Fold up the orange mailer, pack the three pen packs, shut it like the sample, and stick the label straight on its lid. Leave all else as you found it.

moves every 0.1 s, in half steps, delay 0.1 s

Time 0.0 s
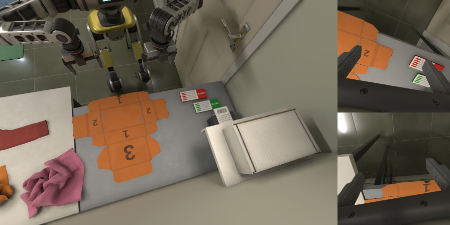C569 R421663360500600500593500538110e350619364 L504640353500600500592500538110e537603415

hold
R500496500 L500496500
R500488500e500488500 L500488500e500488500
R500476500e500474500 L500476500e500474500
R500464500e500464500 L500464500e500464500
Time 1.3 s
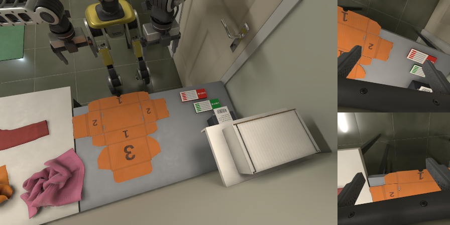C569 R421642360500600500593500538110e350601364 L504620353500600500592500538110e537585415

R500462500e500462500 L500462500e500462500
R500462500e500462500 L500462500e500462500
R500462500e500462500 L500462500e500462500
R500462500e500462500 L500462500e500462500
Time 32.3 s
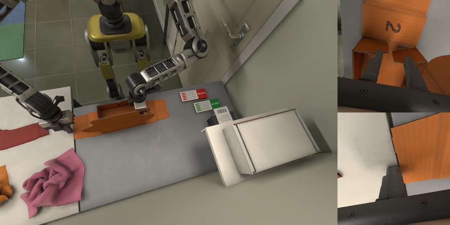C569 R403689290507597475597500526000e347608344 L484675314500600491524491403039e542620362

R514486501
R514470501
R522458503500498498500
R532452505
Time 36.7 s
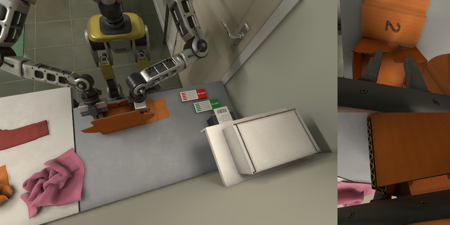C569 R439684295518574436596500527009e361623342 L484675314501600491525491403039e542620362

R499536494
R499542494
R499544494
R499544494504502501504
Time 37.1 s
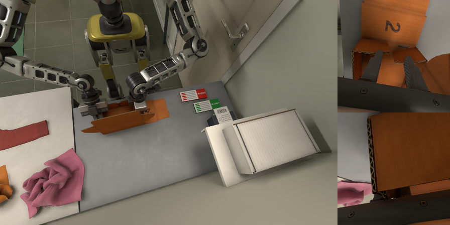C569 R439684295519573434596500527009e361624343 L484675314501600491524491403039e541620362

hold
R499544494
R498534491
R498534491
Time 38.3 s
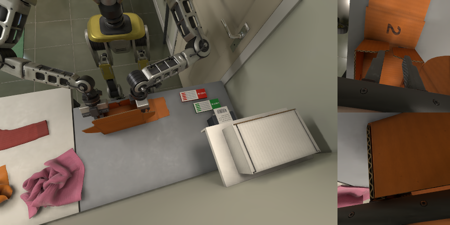C569 R440686296518577438596500528010e362623341 L487671317501600493534493406033e543620363

L549502520493432504500
R498512491 L549506520493430504494
L549506520493432504500
L549508518493432504493
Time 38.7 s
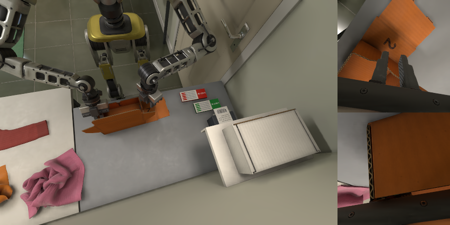C569 R440686296518576438596500528010e362623341 L497670321502599488575491434020e551621371

L553518510490432506500
L559530504488432509496
L562536500488432509500
L560536498488434509493
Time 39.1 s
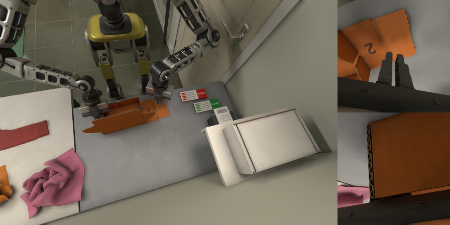C569 R440686296518576438596500527010e362623341 L507674324504598483596492474007e558624381

L560534498488434509500
L558532497488438509500
L535520498492460506500
L513508499
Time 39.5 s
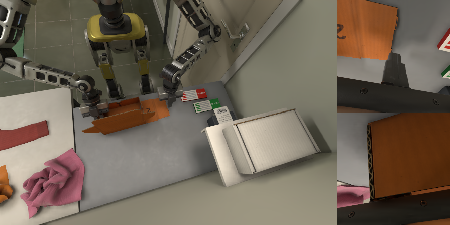C569 R440686295518576438596500527010e362623341 L521681323507597476596499526000e562626392

hold
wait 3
L499502498
L496504499
L498504500
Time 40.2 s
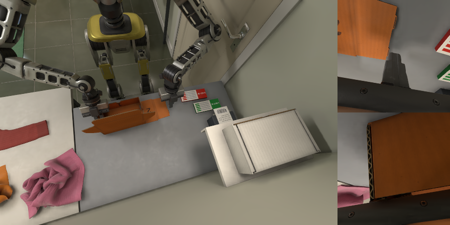C569 R440686295518576438596500527010e362623341 L522681323507597476596500528000e562627393

L500502500500500500500
hold
hold
L499528504500498500500e499504504
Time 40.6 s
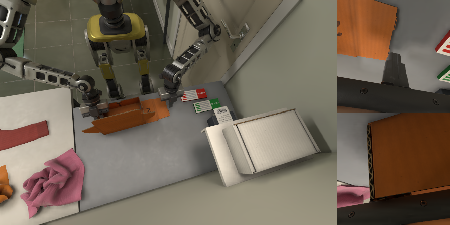C569 R440686295518576438596500527010e362623341 L521681324507597475596500528000e562627393

L500550508500496500500e498510510
L501542506
L498518500
L493506496
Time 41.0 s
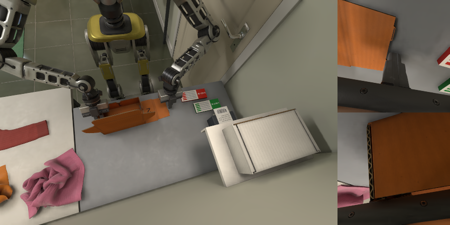C569 R440686295518576438596500527010e362624341 L521689325508597475595500530000e562628394

L487500495
L489486495
L487470495
L479458493
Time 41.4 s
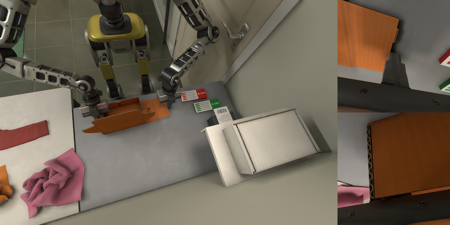C569 R440686295518576438596500527010e362623341 L520687324509597476595499531000e561629393

L469452491
L458454486
L448462484499502504500
L443486482497502512500
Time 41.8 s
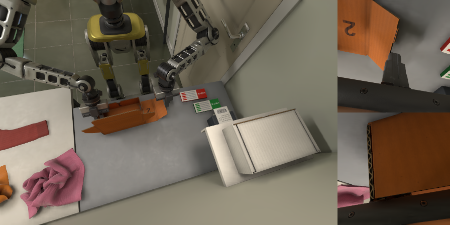C569 R440686295518576438596500527010e362623341 L515677323509597476595499531000e560628389

L446514483496500516500
L467542490497500512500
L489558495499500504500
L500558500501500494500
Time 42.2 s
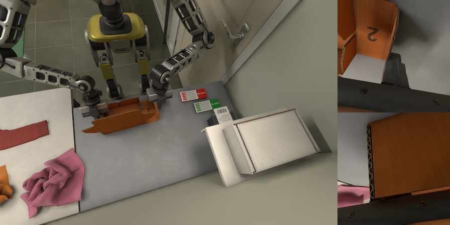C569 R440686295518576438596500527010e362624341 L507680320502596473595506530000e555631386

L500562500505500487500
L494562499
L488536491
R497514493 L487484493e495494485
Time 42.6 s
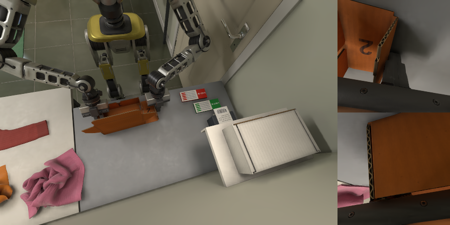C569 R440686295518576437596500527010e362624342 L506689320507597476595500530000e552634386

L485468492e500488484
L478458491495500505500
L471458491489500512500
L469460493484502517500
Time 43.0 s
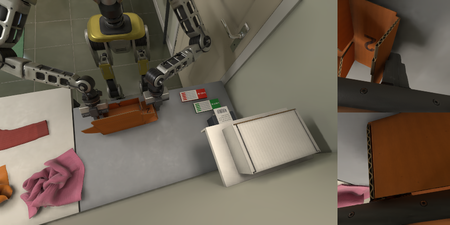C569 R439686295517576437596500527010e362623342 L504683319507596474595501531000e552633384

L469464493479502520512
L469462493478500522500
L469460493481498520524
L464462487479496518500
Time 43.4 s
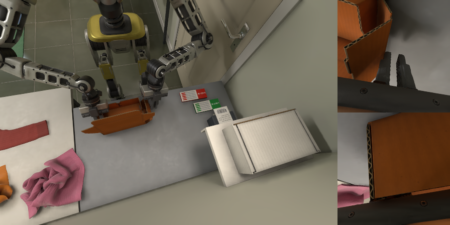C569 R439686295518576437596500527010e362623342 L499674318495591460594518529023e554632387

L453472483480496516512
L441494480484498515500
L438516477485498511510
L455532481487496495500
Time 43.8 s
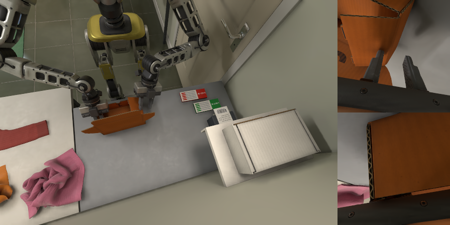C569 R439686295518576437596500527010e362623342 L488670314486584448590532528046e551636388

L477540486487494476500
L493536486487494466500e460514478
L505532487488494462491
L514528485490496463500
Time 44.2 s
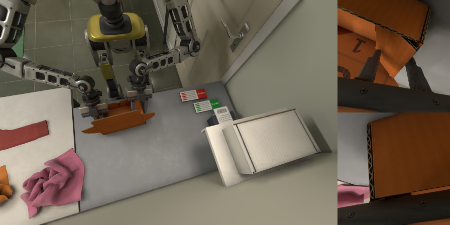C569 R439686295518576437596500527010e362623342 L483677311503579439594519529045e542641385

L516528485493498468488
L518526486497500477500
L515526489501500488493
L518520494
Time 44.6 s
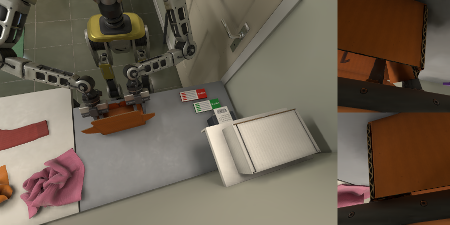C569 R439686295517576437596500527010e362623341 L486682309519574436596501530021e537642382

L515516497502498499490
L513512499502498499488
hold
hold
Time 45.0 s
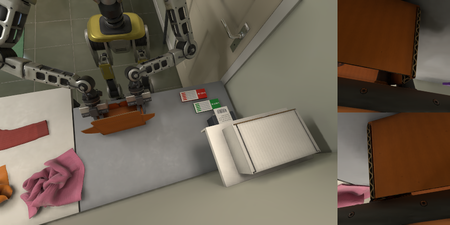C569 R439686295517576437596500526010e362623341 L487684309519574436596501529010e537642383

L507510497
L505518497
L505528497
L505534497
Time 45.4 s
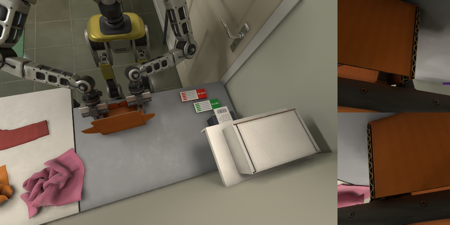C569 R439686295517576437596500526010e362623341 L487684309519574436596501529009e538642383

L505540497
L505542497
L505542497504498501504
hold
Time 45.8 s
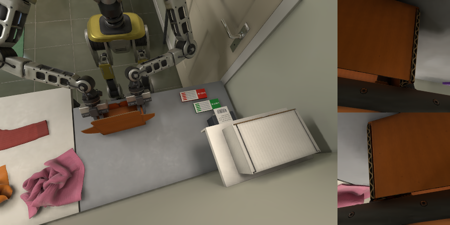C569 R439686295517576437596500526010e362623341 L487684309519574435596501529011e537642383

L507534497500496498500
L507532496
L507532496
hold
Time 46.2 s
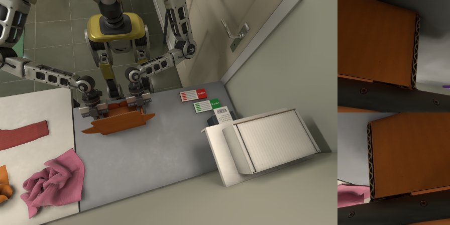C569 R439686295517576437596500526010e362623341 L487686309518576437596501529013e537643383

hold
R501510496 L508516494495498497496
R499506496496502499500 L506504491e503498497
R489504493496506499500 L499502479495504497500
R480504489496512499500 L490502465492510498500
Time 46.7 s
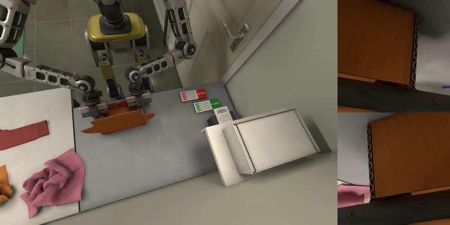C569 R439686295517576437597500526010e362624341 L487686309519577438596500529010e537642382

R470504487496518499500 L482502455494516499500
R464506485496522499500 L475504447496520499500
R459506484498524500500 L469504439496522499500
R457506484498526500500 L466506436496522499500
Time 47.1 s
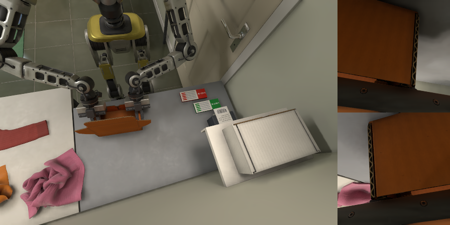C569 R434685293509575434599500514010e361624343 L484685301511575435599500517010e536640378

R459506484498526501500 L464506436496524499497
R460508485498526501500 L464506436498524500507
R462508485498526500500e502500500 L465506440498522500500e472478461
R466508488498524500500 L466506445498518501500
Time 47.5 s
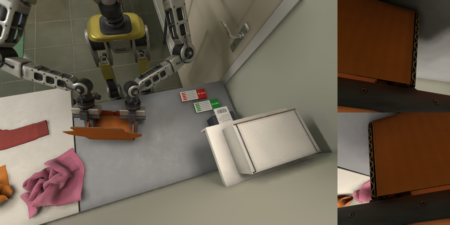C569 R426685290496575434600500495010e361625344 L476685288498575434600500497009e532636370

R470506487498520501500 L470506452498516501500
R478506491500516502500 L476506462498512500500
R485506494 L485506476
hold
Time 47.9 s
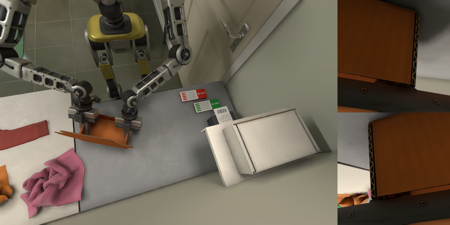C569 R420685288487575435598500480009e361625343 L470685278488575435598500483010e527632363

L499506496496496501500
hold
hold
R500504490498500500514 L498504489498500501514
R501496488500498500520 L497496487498502501520
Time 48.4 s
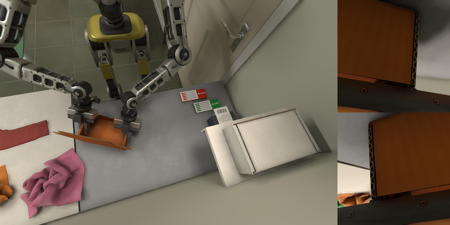C569 R420685287486575435598500479009e361625343 L469685278488575435598500481010e526631363

R505470512506498499500 L502472511504502499500
R509440539513500497511 L507440541513500497510
R512424554528500494500 L510420552528498496500
R517424551538494495500e489460479 L516424555537500492505e524452475
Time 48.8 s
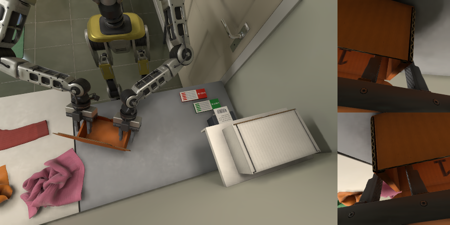C569 R421679290487578439598500480040e359623343 L469679280488578439598500480040e529629362

R543432543531468501500 L548450557529504490500e548462495
R575440540519440508500 L586478563515508487505e579478529
R591446540512426511500 L606490566507510487500
R584450534508428510500 L606492566505510489505
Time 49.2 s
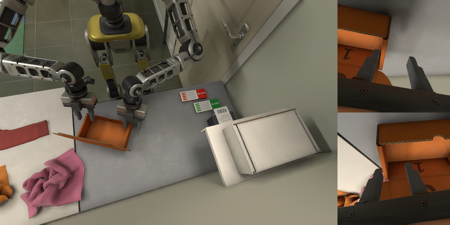C569 R430664300498589455600504503040e360616337 L480668293493589455597496477050e540622362

R550470522505456505500 L606494566507510487500
R519490508 L606492566507510487505
R502500500502498500500 L604492565505510487500
L604492565505510487505
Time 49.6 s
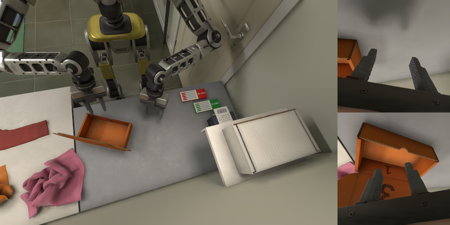C569 R442657305508591460593507536040e366613333 L502666306498591459595488470060e558618376

L606492566505510487500e567452582
L604492564505510489505
L604494564505510489500
L597494560505508487500
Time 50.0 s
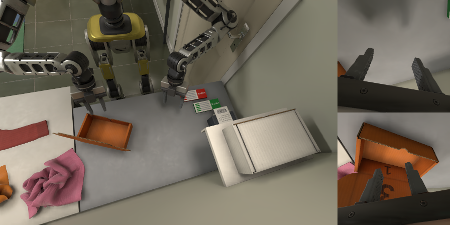C569 R442657305508592461593507537040e366613333 L525664320504592461590480462070e573608393

L561496539
L520498513503502497500
L500500500
L499502498500500500500
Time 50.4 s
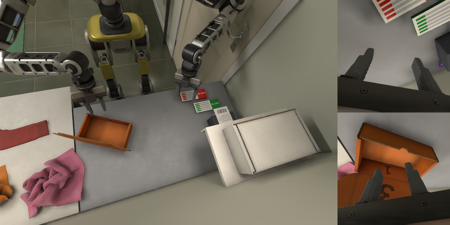C569 R442657305508591460593507536040e366613333 L539663329508593463588476458070e578602405

L500502500
hold
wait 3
R498500501 L500498500
hold
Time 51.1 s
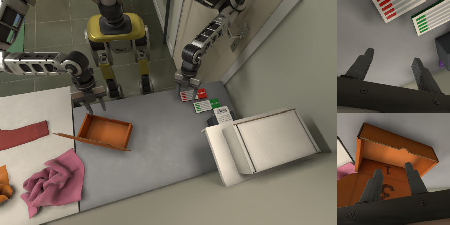C569 R442657305508591460593507536040e366613333 L538664329508593463588476458070e578602405

hold
hold
B500500496
B503500485
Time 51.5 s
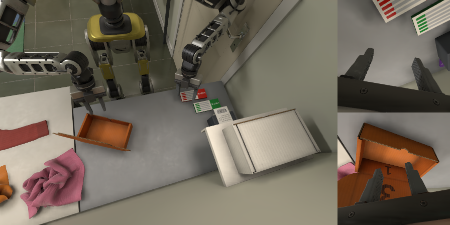C569 R442657305508591460593507536040e365613333 L538663329508593463587476458070e578602405

B508500469
R498500500 B512499453
L499502498 B515499441
R496500499 B516499434
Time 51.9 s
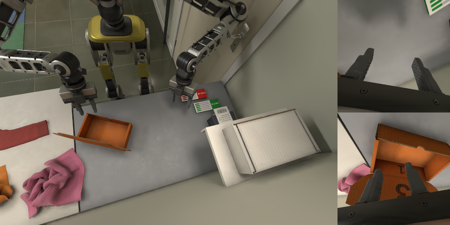C569 R430657303504592460596508526040e359613338 L529663316504593463583476449070e577602392

L498500500 B517499431
B517499432
B516499438
B513499447
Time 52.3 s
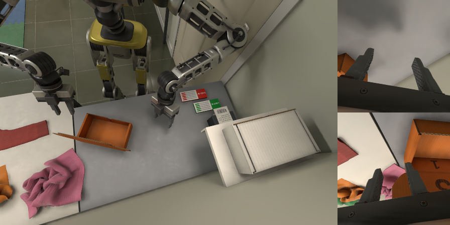C569 R408657302496592460600507506040e345613350 L507663295496593463570476433070e570602359

R502500500 B509500460
B506500476
L504500501
R502500499 L504500501
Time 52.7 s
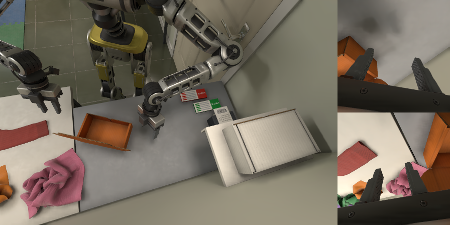C569 R397657303492592461600507496040e338613360 L495663286493593463563476426070e562602340

hold
hold
R500500500
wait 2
R506498493502476499500 L550502497507508497500
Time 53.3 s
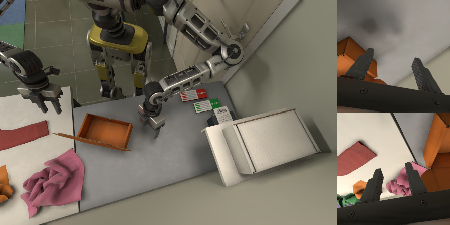C569 R397657303492591461600507496040e339613359 L496663286493593463563476426070e562602340

R513496487505450497500 L600502501511516496500
R516494483505440497500 L620502522513518497500
R518494484505440497500 L610502548513518497500
R516494483505440497500 L599502568512516495500
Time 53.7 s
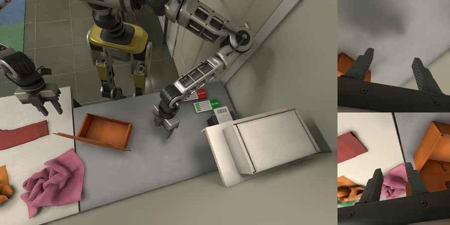C569 R400656301504593462597506525040e337611360 L512664288491595470556480419070e569593350

R516494483505440495500 L589502583512516495500
R516494485505440495500 L579502593511516496500
R516494485505442497500 L572500597511516496500
R511496490502464499500 L566502602514516495500e500434578
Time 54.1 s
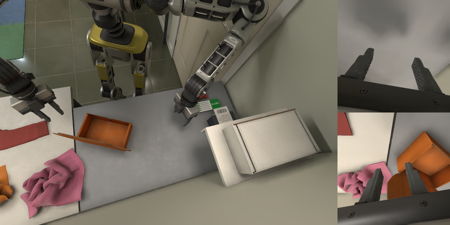C569 R403655297522593472576501564040e336608359 L532664305491597479545485412070e575578368

L564506605514514495500
R500500500500498500500 L557516606511514496500
L551530605511516496500
L547550597514520495500
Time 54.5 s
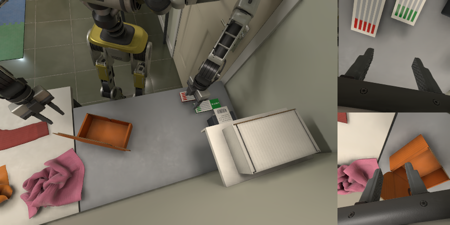C569 R404655296527594477565500576040e337607358 L546666327493599489535492407070e573564383

L541560586515520495500
L525542551511512496500
L508516516
hold
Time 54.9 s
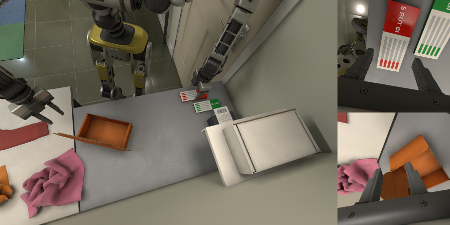C569 R404655296527594477565500576040e337607358 L554676344495600498522500403070e572561383

hold
hold
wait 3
L500500498
hold
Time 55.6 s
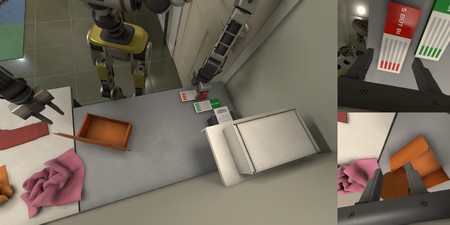C569 R404655296527594477565500576040e337607358 L554676344495600499523500403070e573562382

hold
hold
L498534500
L498564500
R500500500 L500564498
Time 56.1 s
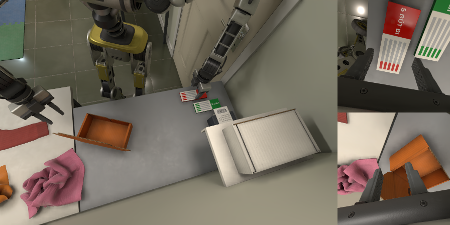C569 R404655296527594477565500576040e337607358 L554679344495600499523500403070e573564381

L500542500
L500520502500502500500
L500506500
L500502500500500500500
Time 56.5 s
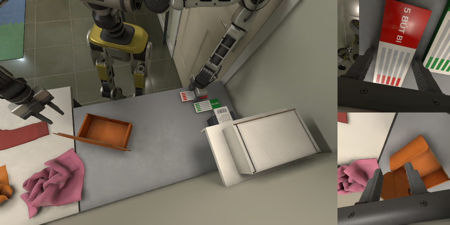C569 R404655296527594477565500576040e337607358 L554689344495600499522500402070e575571375

L500500500500500500485
hold
hold
hold
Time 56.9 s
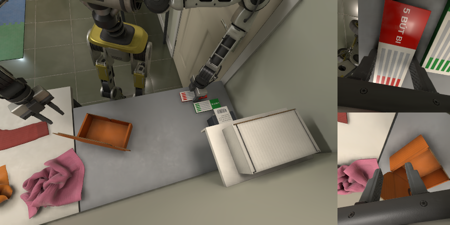C569 R404655296527594477565500576040e337607358 L554689344495600499522500402057e575571375

L500498500
L500488500
L500472500e498482524
L500438500
L502412500
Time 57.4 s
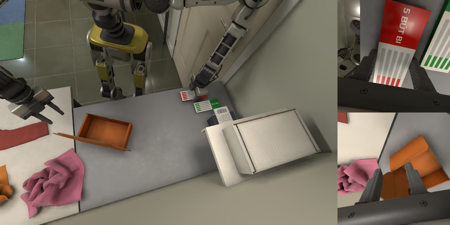C569 R404655296527594477565500576040e337607358 L554686344495600499522500402057e574569377

L502436500
L500478500
hold
hold
